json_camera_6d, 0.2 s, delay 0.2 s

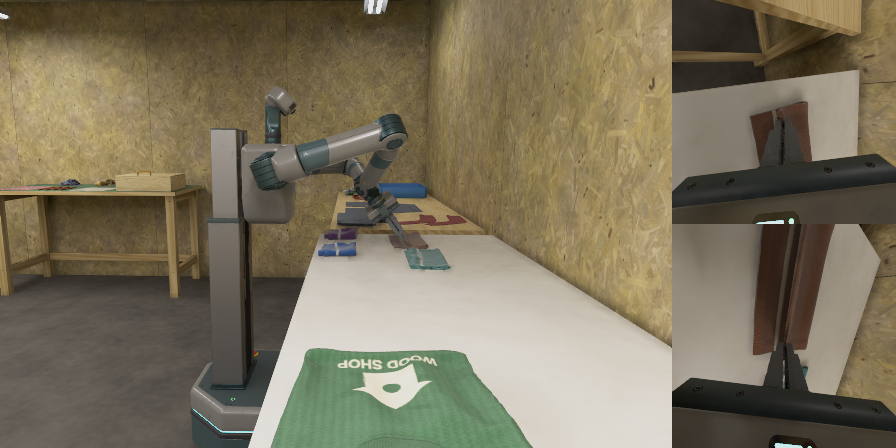R 273 55 1945, 61 79 12, 79 -60 -10, 4. L 279 19 2165, 61 78 11, 79 -60 -12, 4. Base. Camera 1206, 0 -99 -16
{"right": {"position": [0.273, 0.055, 1.945], "rotation": [0.012, -0.156, 0.988, 0.794, -0.598, -0.104], "gripper": 0.004}, "left": {"position": [0.279, 0.019, 2.165], "rotation": [0.023, -0.159, 0.987, 0.792, -0.600, -0.115], "gripper": 0.004}, "base": [0.000, 0.000, 0.000]}

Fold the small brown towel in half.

{"right": {"position": [0.259, 0.071, 1.948], "rotation": [0.021, -0.156, 0.988, 0.749, -0.651, -0.119], "gripper": 0.004}, "left": {"position": [0.264, 0.035, 2.168], "rotation": [0.023, -0.160, 0.987, 0.747, -0.654, -0.123], "gripper": 0.000}, "base": [0.000, 0.000, 0.000]}
